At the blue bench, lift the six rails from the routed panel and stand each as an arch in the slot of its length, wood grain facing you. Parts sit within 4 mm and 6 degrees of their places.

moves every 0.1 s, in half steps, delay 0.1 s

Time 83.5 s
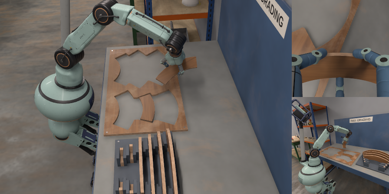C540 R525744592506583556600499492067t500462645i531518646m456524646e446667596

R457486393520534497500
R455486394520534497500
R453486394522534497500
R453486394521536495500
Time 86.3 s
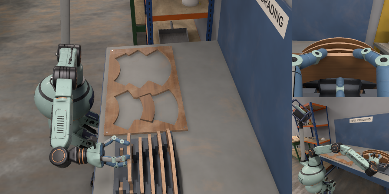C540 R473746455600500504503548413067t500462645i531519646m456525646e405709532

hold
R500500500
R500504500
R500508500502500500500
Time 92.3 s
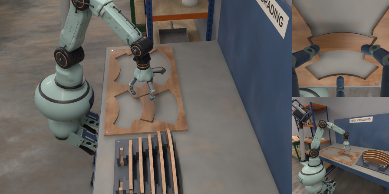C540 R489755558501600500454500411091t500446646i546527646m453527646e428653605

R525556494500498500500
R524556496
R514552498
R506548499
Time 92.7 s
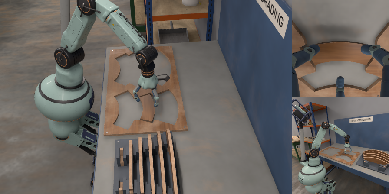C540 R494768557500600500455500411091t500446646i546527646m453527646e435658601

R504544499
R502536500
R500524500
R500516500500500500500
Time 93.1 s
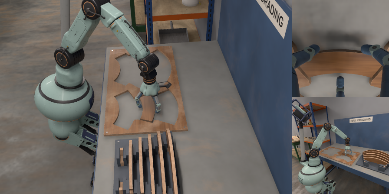C540 R495777557500600500455500411091t500446646i546527646m453527646e439660598

R500510500
hold
Rm500500501
hold
Rt500507501i494497501m506497501
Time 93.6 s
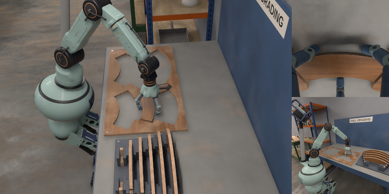C540 R495778557500600500455500411091t500446646i546527646m453527646e439661598

R500500500t500513500i489494500m511494500
Rt500512500i489494500
Rt500512500i490494500m510494500
Rt500501500i498499500m503498500
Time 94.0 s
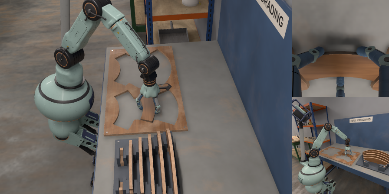C540 R495778557500600500455500411074t500457647i538521647m458524647e439661598

Rt500506499i493497499m511493499
Rt500510497i487494496m518489496
Rt500513497i484493496m520488495
Ri485495496m521487495
Ri488500498m519488496
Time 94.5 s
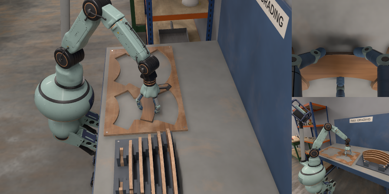C540 R495778557500600500455500411068t500460646i533516645m458524647e439661598

hold
Ri489502499m518487496
hold
R500500500i488503498m518486496
R506498499500496500500
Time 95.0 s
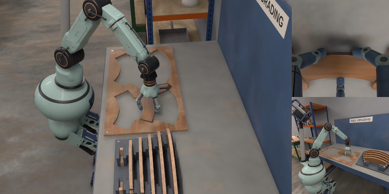C540 R495778557500600500455500411067t500460646i532517646m458525647e439661598

R510492500500494500500
R508482501
R502470502
R500458500
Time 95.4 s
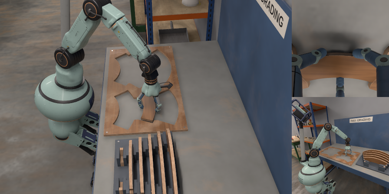C540 R497774557500600500457500409068t500461646i531518646m457524647e438660599

R498450498t499508498i490502498
R494444487501500496500
R487442470505500491500
R473450444506502485500
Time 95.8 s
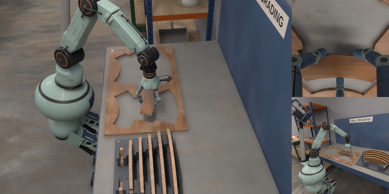C540 R495762554504600502458503410068t500461646i531518646m456524647e433656601

R463458421507504479500t499508498i491503498
R458458413508504474500
R458456415508502474500
R458454413506502473500
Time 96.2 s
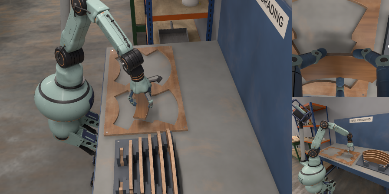C540 R487752536522597507457516411068t500461646i531519645m456524647e426654595

R458460415506504471500
R456464414505504467500
R453466410503504465500
R456470414501504465500
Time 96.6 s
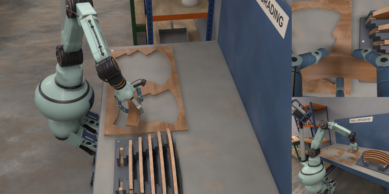C540 R477743514548587510461532414068t500461646i531519645m456524647e420655586

R461474417501502465500
R463480421501502465500
R465484422500502464500
R470490426500502464500
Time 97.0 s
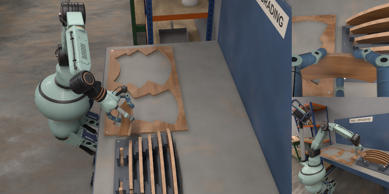C540 R470738499568573510469541414068t500461646i531519645m456524647e414660573

R475496429500502464500
R477500431500502464500
R480504434498502464500
R480506436498502464500
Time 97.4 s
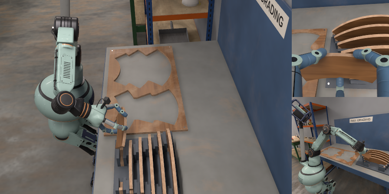C540 R466738483585552509480548415068t500461646i531519645m456524647e409669558

R480508436498504464500
R484512440498504464500
R487514441496502462500
R492514447496502464500
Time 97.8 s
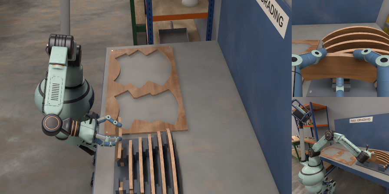C540 R462740468597524507494551414068t500461646i530519645m456524647e403684544

R496516450496504464500
R498522452497504466500
R501528453497504470500
R504530461
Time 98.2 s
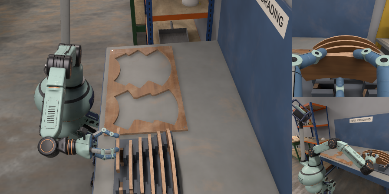C540 R462743459600503505503549413068t500461646i530519645m456524647e401702534

R506528471499502494500
R503516483
hold
R500500500
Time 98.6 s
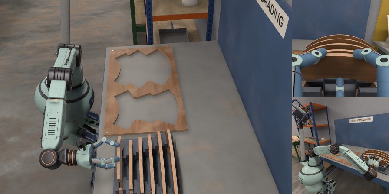C540 R463747455600500504504549413068t500461646i530519645m456524647e400709531

hold
hold
R500504500498500500500
R502508500
R502512500498500500500
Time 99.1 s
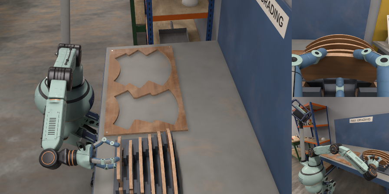C540 R463748455600500504503548412068t500461646i530519645m456524647e400710531

R500512500496500499500
R500510500
R500510500
R500510500
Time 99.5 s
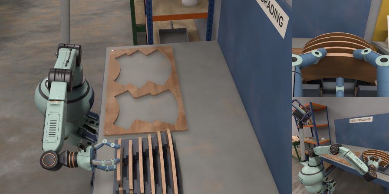C540 R463750455600500504504546412068t500461646i530519645m456524647e400712530

R500510500
R500510500
R500510500
R500510500
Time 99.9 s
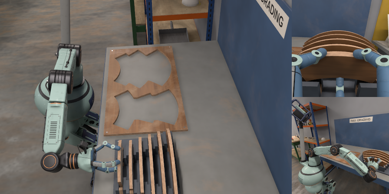C540 R463753455600500504504547412068t500461646i530519645m456524647e400713530

R500510500
R500512500
R500510498
R500510498
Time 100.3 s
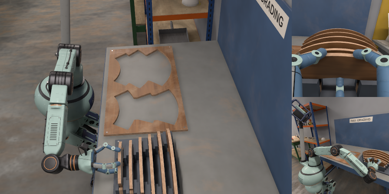C540 R463755454600500504504547412068t500461646i530519645m456524647e400715530

R500510500
R500510502
R500510500
R500510500
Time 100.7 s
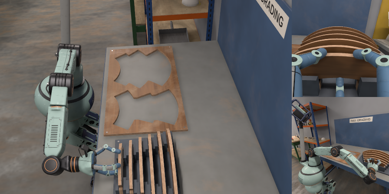C540 R463757455600500504504546412068t500461646i530519645m456524647e400717529

R500510500
hold
R500500500
hold
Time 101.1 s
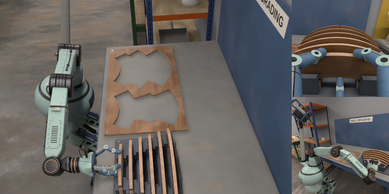C540 R463758455600500504504546412068t500461646i531519645m456524647e400717529

hold
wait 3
R498500498t500504500i496501500m510493499
R496500499t500501500i499500500m500500501
R488500500t500498500i502501500m498501500
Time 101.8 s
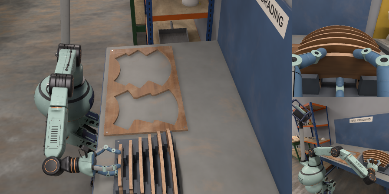C540 R463758455600500504504547412069t500460646i531519646m455524647e400717529

R478500499t500496500i504503500m497502500
R461492498t500487500i514508500m492505499
R451478498t500487501i514508501m493505500
R449456498i511506501m498502500
